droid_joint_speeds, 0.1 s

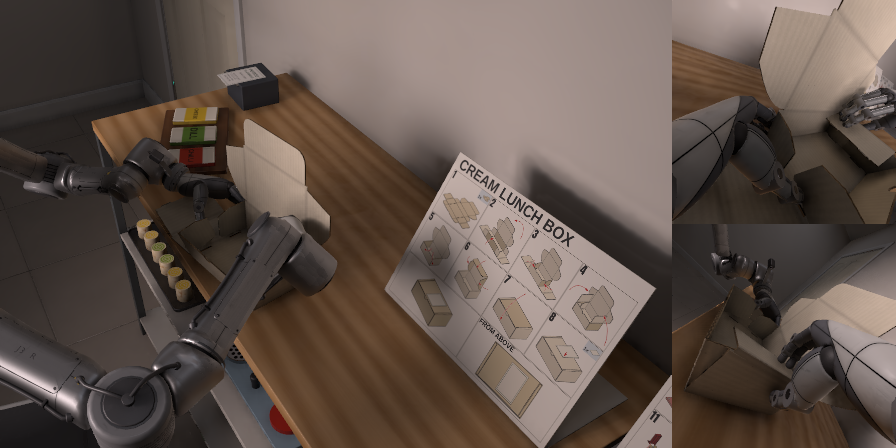R joints 55 55 -42 96 120 -54 -63, 666 -121 69, 20 45 -87, -10 89 43, 43, tips 14 22 134, 25 81 135, 7 81 135, -11 75 131. L joints 22 38 -36 127 26 -49 93, 594 58 33, 11 -86 -50, -99 -12 -1, 98, tips 10 3 134, 25 -113 135, 6 -109 135, -11 -107 131. Torso joints 579. Base. Camera 418 -1110 920, 26 75 -60, 94 -33 0

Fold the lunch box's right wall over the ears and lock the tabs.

[0.00, 0.00, 0.00, 0.00, 0.00, 0.00, 0.00, 0.73, 0.000, 0.000, 0.000, 0.000, 0.000, 0.000, 0.000, 0.000, 0.000, 0.000, 0.000, 0.000, -0.01, -0.05, 0.00, 0.01, -0.04, -0.09, 0.06, 0.00, -0.002, 0.039, -0.008, 0.001, -0.042, -0.018, 0.000, -0.023, -0.010, 0.000, -0.036, -0.010, 0.000, 0.000, 0.000, 0.00]
